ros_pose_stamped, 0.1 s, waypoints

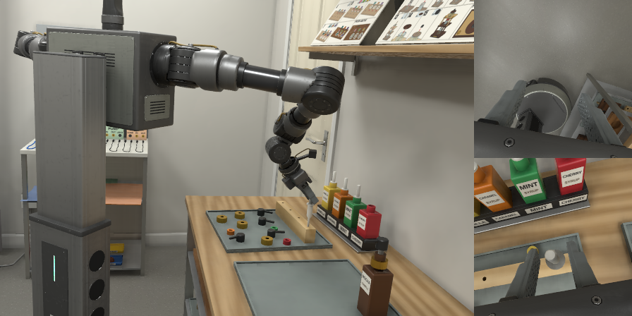R 380 -563 159, 43 -47 -77, -74 -68 0, 36. L 426 484 234, 0 0 -100, 70 -72 0, 68. Base. Camera -993 -975 598, 87 44 -22, 47 -88 7
right_pose: {position: {x: 0.3801, y: -0.5628, z: 0.1588}, orientation: {x: 0.861, y: -0.378, z: 0.311, w: 0.138}}
right_gripper: {position: 0.0358}
left_pose: {position: {x: 0.4263, y: 0.4836, z: 0.2340}, orientation: {x: 0.926, y: 0.377, z: 0.002, w: 0.001}}
left_gripper: {position: 0.0675}
base: {forward: 0.0000, left: 0.0000, turn_left: 0.000}

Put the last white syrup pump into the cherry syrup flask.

right_pose: {position: {x: 0.3797, y: -0.5622, z: 0.1590}, orientation: {x: 0.861, y: -0.377, z: 0.313, w: 0.138}}
left_pose: {position: {x: 0.4271, y: 0.4836, z: 0.2340}, orientation: {x: 0.926, y: 0.378, z: 0.002, w: 0.001}}
base: {forward: -0.0001, left: 0.0000, turn_left: 0.000}
